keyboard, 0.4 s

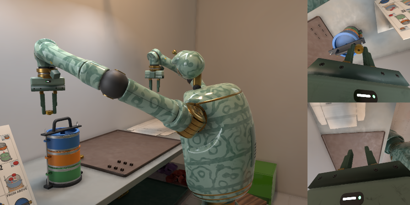R 6 154 1633, 1 100 0, 94 -1 -34, 36. L -376 167 934, 1 100 -1, -90 0 -44, 25. Base. Camera 462, 0 14 99, 100 -1 0

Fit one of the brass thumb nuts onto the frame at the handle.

L> x10 B 5 9 0.1
